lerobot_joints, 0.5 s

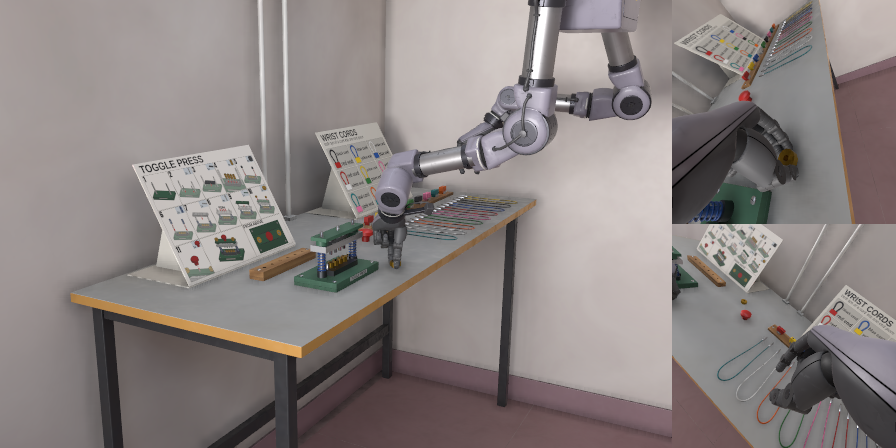R joints -23 22 119 31 -58 -5, 352 -299 182, -4 13 -99, 96 26 0, 13, tips 15 27 125, 22 67 126, 5 43 74, -11 40 66, -27 38 59. L joints -2 -5 77 31 -60 -74, 381 133 16, 0 0 -100, -49 87 0, 20, tips 15 -26 124, 22 -61 125, 5 -61 126, -12 -42 56, -28 -39 51. Torso joints 674. Base. Camera -315 1648 496, 48 -85 -23, -87 -49 0
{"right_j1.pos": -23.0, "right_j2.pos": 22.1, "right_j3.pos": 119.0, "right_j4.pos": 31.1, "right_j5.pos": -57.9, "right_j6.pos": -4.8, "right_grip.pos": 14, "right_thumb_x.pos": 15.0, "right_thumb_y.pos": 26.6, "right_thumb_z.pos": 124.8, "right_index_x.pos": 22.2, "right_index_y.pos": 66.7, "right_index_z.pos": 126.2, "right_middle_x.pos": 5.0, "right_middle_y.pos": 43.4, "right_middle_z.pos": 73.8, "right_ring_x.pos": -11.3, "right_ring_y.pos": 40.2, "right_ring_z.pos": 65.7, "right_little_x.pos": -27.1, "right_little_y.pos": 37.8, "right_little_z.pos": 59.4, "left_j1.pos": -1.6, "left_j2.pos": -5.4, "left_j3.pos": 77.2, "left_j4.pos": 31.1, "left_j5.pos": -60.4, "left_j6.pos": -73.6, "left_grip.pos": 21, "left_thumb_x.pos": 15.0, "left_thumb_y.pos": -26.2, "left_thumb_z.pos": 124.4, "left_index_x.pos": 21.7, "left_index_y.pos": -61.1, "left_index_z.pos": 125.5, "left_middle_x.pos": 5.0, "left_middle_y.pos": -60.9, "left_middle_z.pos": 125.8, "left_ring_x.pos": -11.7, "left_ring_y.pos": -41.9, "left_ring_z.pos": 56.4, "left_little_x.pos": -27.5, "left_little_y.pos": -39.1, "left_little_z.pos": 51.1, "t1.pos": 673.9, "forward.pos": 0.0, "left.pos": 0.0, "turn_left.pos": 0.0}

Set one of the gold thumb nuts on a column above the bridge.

{"right_j1.pos": -23.0, "right_j2.pos": 22.1, "right_j3.pos": 119.0, "right_j4.pos": 31.1, "right_j5.pos": -57.9, "right_j6.pos": -4.8, "right_grip.pos": 14, "right_thumb_x.pos": 14.9, "right_thumb_y.pos": 26.7, "right_thumb_z.pos": 124.8, "right_index_x.pos": 22.5, "right_index_y.pos": 66.7, "right_index_z.pos": 126.2, "right_middle_x.pos": 5.0, "right_middle_y.pos": 43.4, "right_middle_z.pos": 73.9, "right_ring_x.pos": -11.5, "right_ring_y.pos": 40.2, "right_ring_z.pos": 65.8, "right_little_x.pos": -27.3, "right_little_y.pos": 37.7, "right_little_z.pos": 58.9, "left_j1.pos": -3.4, "left_j2.pos": -6.0, "left_j3.pos": 82.5, "left_j4.pos": 29.2, "left_j5.pos": -62.6, "left_j6.pos": -70.1, "left_grip.pos": 6, "left_thumb_x.pos": 15.9, "left_thumb_y.pos": -38.9, "left_thumb_z.pos": 121.5, "left_index_x.pos": 21.7, "left_index_y.pos": -56.2, "left_index_z.pos": 124.3, "left_middle_x.pos": 5.0, "left_middle_y.pos": -53.7, "left_middle_z.pos": 123.3, "left_ring_x.pos": -11.5, "left_ring_y.pos": -41.2, "left_ring_z.pos": 56.9, "left_little_x.pos": -27.3, "left_little_y.pos": -39.2, "left_little_z.pos": 50.9, "t1.pos": 674.0, "forward.pos": 0.0, "left.pos": 0.0, "turn_left.pos": 0.0}
